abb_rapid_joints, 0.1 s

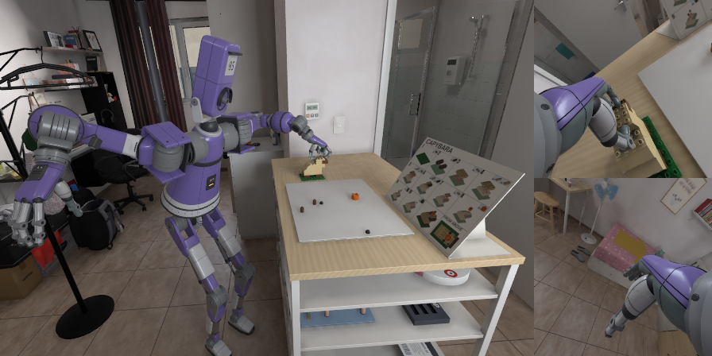R joints 87 142 -53 121 -89 68 -131, 209 -572 266, 0 0 -100, 54 -84 1, 96, tips 15 -12 123, 21 106 124, 4 106 125, -13 107 122. L joints 116 121 -91 128 60 -65 54, 304 529 102, 0 0 -100, -76 -65 0, 27, tips 16 -18 107, 16 -76 108, 6 -45 63, -10 -43 56. Torso joints 437. Base. Camera 894 -683 553, -57 73 -38, 80 60 -6
T_ROB_R: MoveAbsJ [87.2,142.2,-52.7,120.9,-88.6,67.8,-131.5], vmax, fine, tool0;
T_ROB_R: g_MoveTo 96.0;
T_ROB_R: Set_thumb [15.0,-12.1,123.1];
T_ROB_R: Set_index [21.1,105.7,124.2];
T_ROB_R: Set_middle [4.0,106.3,125.3];
T_ROB_R: Set_ring [-12.5,106.7,121.6];
T_ROB_L: MoveAbsJ [115.7,121.4,-91.0,127.7,60.4,-65.4,53.5], vmax, fine, tool0;
T_ROB_L: g_MoveTo 27.1;
T_ROB_L: Set_thumb [15.7,-18.4,106.7];
T_ROB_L: Set_index [16.1,-76.4,107.6];
T_ROB_L: Set_middle [6.2,-44.7,63.0];
T_ROB_L: Set_ring [-10.1,-43.1,55.7];
Set_torso [436.9];
Set_base [0.0,0.0,0.0];

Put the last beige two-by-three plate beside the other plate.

T_ROB_R: Set_thumb [14.9,-12.0,123.1];
T_ROB_L: MoveAbsJ [115.6,121.5,-90.7,127.7,60.7,-65.6,53.3], vmax, fine, tool0;
T_ROB_L: g_MoveTo 31.4;
T_ROB_L: Set_thumb [14.7,-16.2,107.8];
T_ROB_L: Set_index [15.1,-79.5,109.6];
T_ROB_L: Set_middle [6.2,-44.8,62.9];
T_ROB_L: Set_ring [-10.1,-43.2,55.7];
